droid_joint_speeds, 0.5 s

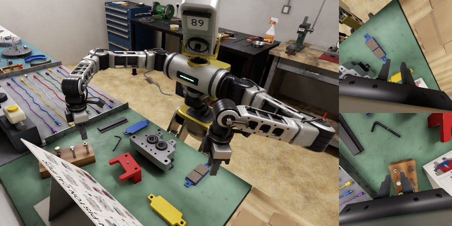R joints 96 30 -92 75 -85 92 -117, 533 -166 102, 0 0 -100, 30 95 0, 26. L joints 93 75 -76 121 99 -103 2, 349 310 147, 0 0 -100, 72 70 0, 28. Torso joints 361. Base. Camera 809 505 664, -63 -54 -56, -67 74 6

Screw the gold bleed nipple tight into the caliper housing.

[-0.04, 0.00, -0.01, 0.00, -0.03, -0.04, 0.01, 0.76, 0.00, 0.00, 0.00, 0.00, 0.00, 0.00, 0.00, 0.74, 0.000, 0.000, 0.000, 0.000]
